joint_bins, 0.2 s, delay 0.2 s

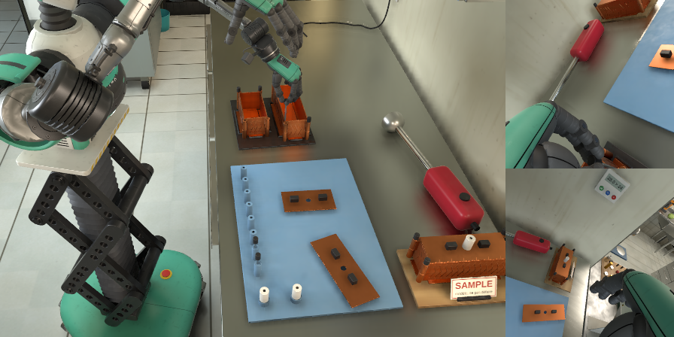R joints 123 34 -73 83 -96 103 -132, 480 -131 577, 0 0 -100, 100 0 0, 96, tips 15 -12 123, 21 106 124, 4 106 125, -13 107 122, -28 104 102. L joints 82 76 -91 112 63 -48 34, 494 296 166, 2 2 -100, -98 21 -2, 3, tips 15 -36 124, 24 -52 125, 7 -56 126, -10 -43 56, -22 -41 51. Torso joints 384. Base. Camera 596 -900 990, -12 72 -68, 98 18 1

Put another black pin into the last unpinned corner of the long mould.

128 128 128 128 128 128 128 255 128 128 128 128 128 128 128 128 128 128 128 128 128 128 128 126 127 127 127 126 130 130 0 127 130 128 128 127 128 128 127 128 128 128 128 128 128 128 128 128 128 128
